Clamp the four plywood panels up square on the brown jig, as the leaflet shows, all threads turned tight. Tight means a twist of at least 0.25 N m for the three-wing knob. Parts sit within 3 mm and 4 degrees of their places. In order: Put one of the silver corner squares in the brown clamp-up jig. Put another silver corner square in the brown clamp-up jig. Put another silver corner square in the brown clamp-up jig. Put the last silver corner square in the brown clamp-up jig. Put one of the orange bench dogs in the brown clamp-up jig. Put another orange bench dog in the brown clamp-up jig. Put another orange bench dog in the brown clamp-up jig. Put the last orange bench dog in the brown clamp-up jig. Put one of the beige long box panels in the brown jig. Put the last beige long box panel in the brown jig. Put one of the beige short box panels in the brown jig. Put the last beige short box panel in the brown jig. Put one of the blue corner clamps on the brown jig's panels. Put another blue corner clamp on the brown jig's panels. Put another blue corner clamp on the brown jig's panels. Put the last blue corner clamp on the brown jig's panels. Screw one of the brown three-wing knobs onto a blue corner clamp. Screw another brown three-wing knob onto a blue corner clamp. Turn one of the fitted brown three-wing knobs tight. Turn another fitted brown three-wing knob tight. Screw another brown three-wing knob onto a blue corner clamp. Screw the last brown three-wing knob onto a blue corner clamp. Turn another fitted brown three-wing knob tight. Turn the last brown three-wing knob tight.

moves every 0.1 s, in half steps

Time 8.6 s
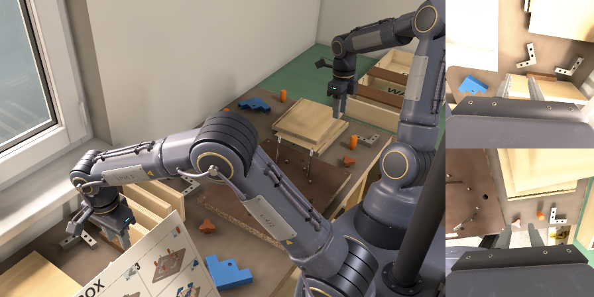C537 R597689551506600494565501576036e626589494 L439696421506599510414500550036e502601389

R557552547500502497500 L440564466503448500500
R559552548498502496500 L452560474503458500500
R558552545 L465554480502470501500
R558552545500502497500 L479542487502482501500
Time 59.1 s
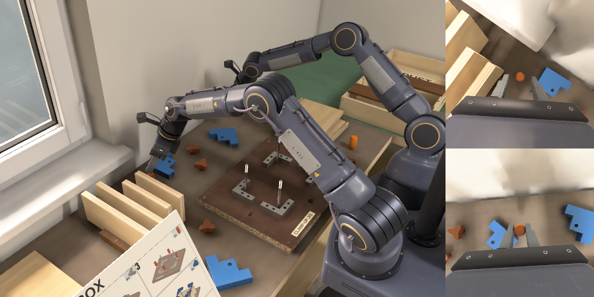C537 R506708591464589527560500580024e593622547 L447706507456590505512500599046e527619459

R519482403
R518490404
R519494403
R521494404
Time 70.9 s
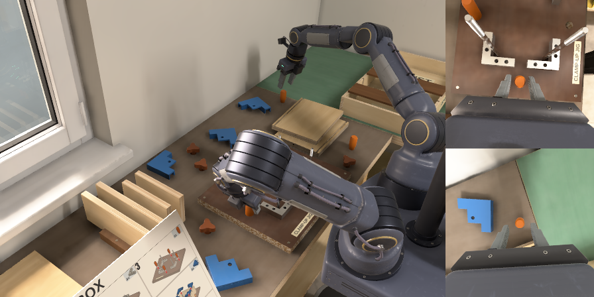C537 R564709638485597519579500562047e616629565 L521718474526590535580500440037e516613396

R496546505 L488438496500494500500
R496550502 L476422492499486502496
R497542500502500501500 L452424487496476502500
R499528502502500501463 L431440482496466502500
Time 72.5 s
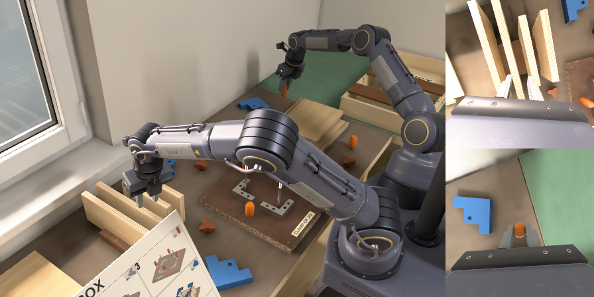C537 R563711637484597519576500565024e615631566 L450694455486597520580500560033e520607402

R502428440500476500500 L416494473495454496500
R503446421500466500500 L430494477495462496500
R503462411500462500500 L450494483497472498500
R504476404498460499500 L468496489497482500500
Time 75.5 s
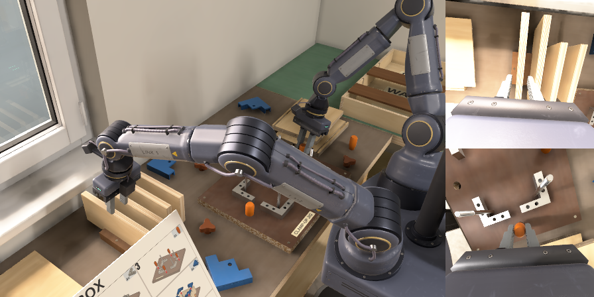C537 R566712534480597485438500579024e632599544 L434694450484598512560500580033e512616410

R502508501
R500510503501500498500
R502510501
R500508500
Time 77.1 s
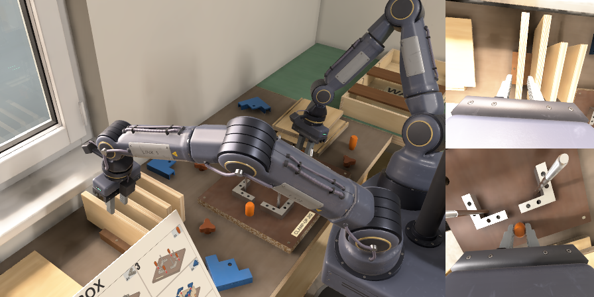C537 R566720534481597485438500579024e628603548 L434693450484598513560500580033e512616410

hold
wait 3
R502500501500500500513
hold
hold
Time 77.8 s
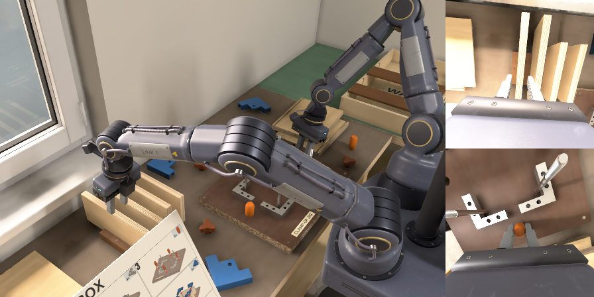C537 R566720534481597485438501579024e628603548 L434694450484598512560500580033e512616410

hold
hold
R501498498
R501490498
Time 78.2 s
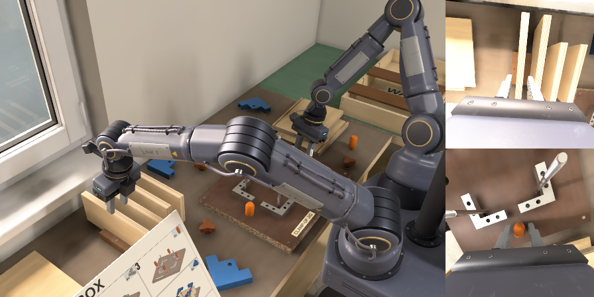C537 R566720534481597485438500579037e628603548 L434694450484598512560500580033e512616410

R503474500
R508458503500504500500
R519444509501514498500
R537444517504528495510
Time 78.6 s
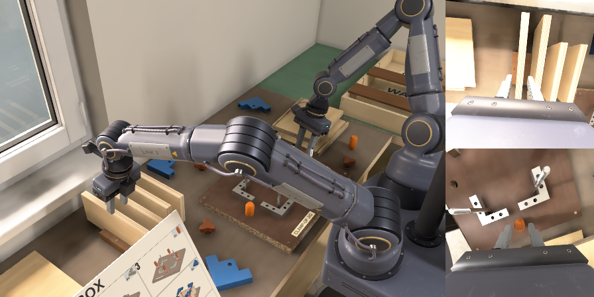C537 R568711535481597486442500582037e634598544 L434694450484598512560500580033e512616410

R562464530505546494500
R579484541504558491500
R585494542504564488500
R587498541502564487500
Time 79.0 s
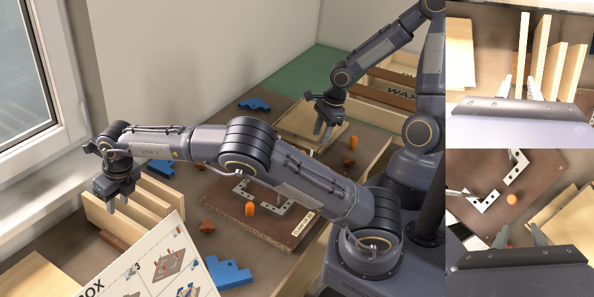C537 R583706543484599497480500598047e645591533 L434693450484598512560500580033e512616410

R587500541501564488500
R585502540499562487500
R586502538498562489500
R580500536498560489500
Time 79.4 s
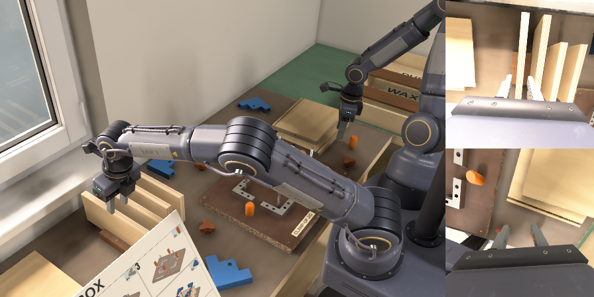C537 R602707552493600502528500596047e651588527 L434694450484598512560500580033e512616410

R572500530497552490500
R557500524496540492500
R540500517498530493500
R523500509500518497500
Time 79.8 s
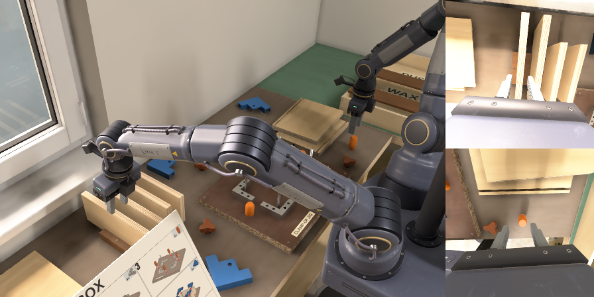C537 R614707558499600501558500582047e653588525 L434693450484598512560500580033e512616410

R512498504
hold
hold
R501514498
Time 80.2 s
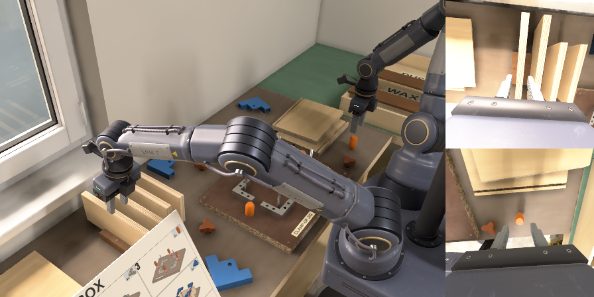C537 R616707558500600501560500580047e654588525 L434694450484598512560500580033e512616410

R501528498498500499500
R502538501
R502544501
R501544498
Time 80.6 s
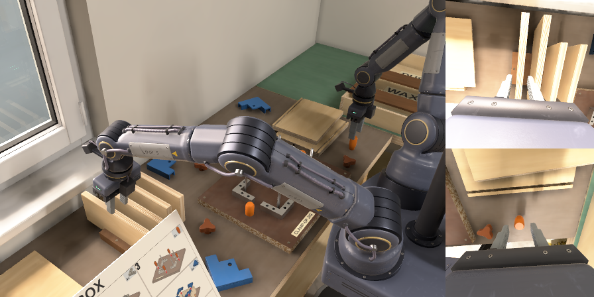C537 R616713559500600500560500580047e649591532 L434694450484598512560500580033e512616410

R501538498
R503528500
R501518498
R501510498
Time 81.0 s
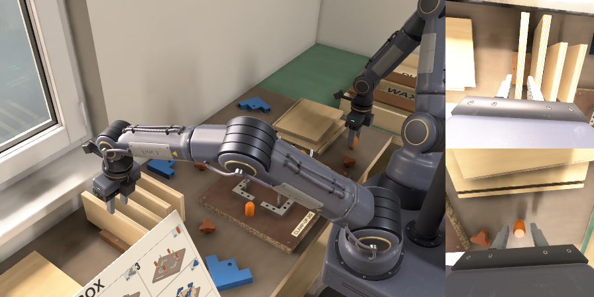C537 R616722558500600500560500580047e645593538 L434694450484598512560500580033e512616410

hold
hold
R502498501500500500464
hold
hold
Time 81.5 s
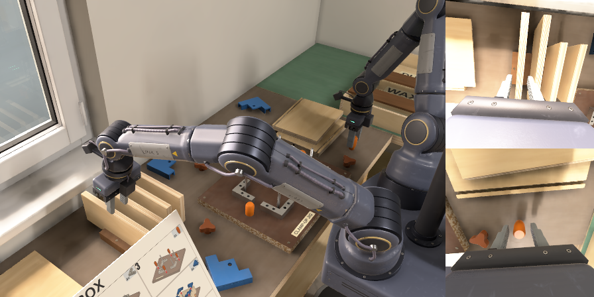C537 R616722559500600500560500580047e645594538 L434693450484598512560500580033e512616410

hold
hold
hold
R501496498
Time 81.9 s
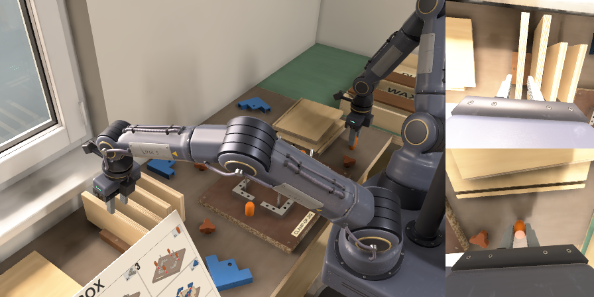C537 R616722559500600500560500580024e645594538 L434694450484598512560500580033e512616410

R500480497
R496462492
R486450472
R471446452
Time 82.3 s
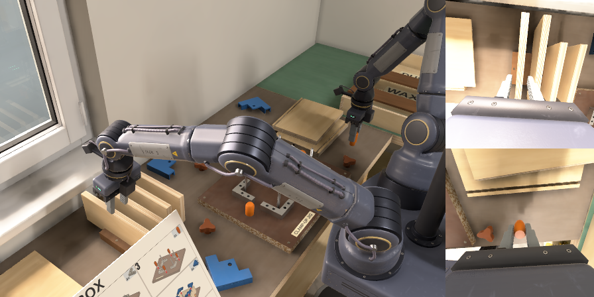C537 R614715556500600500560500580024e649590532 L434693450484598512560500580033e512616410

R460458436
R451472427
R451484425
R449488421
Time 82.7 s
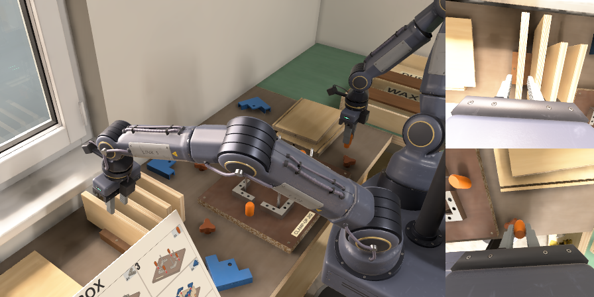C537 R604708541501600500560499580024e649588526 L434694450484598512560500580033e512616410

R449494421
R451498422
R449498423
R449496421
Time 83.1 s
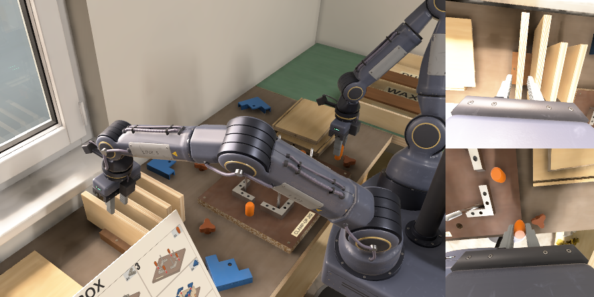C537 R592707523501600500560499580024e641588527 L434694450484598512560500580033e512616410

R451496422e445506507
R451498422e439508505
R449498423
R449500421
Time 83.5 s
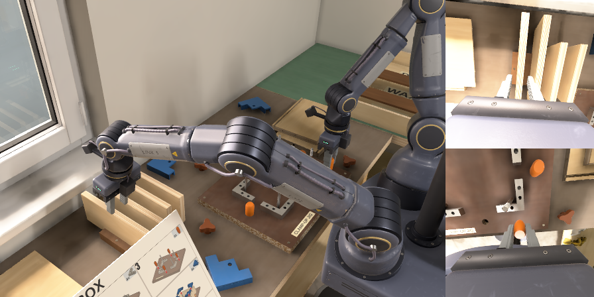C537 R582707508501600500560500580024e628589527 L434694450484598512560500580033e512616410

R451504422
R451508425
R459514438
R469522450
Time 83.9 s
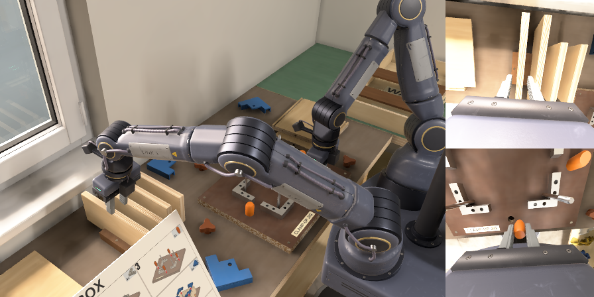C537 R571708491501600500560500580024e612591521 L434694450484598512560500580033e512616410

R482524470
R494522488
R501512498
hold
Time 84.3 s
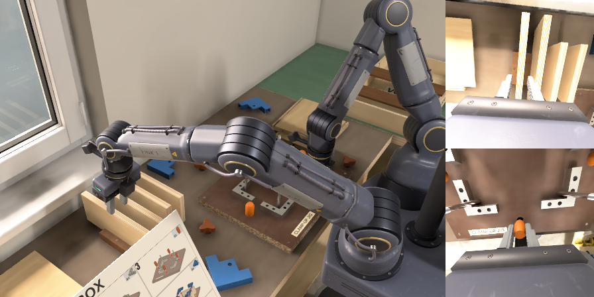C537 R567713486501600499560500580024e604594518 L434694450484598512560500580033e512616410

R502498501 L503498500
hold
hold
hold
R502502501
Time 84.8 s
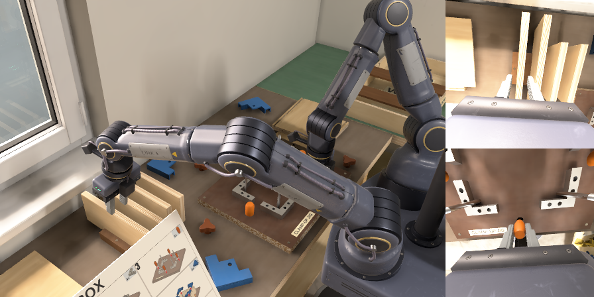C537 R567713486500600499560500580024e604594518 L434694450484598513560500580033e512616410

R503506502502500501500
R503508502
R502508501502500501500
R502510501
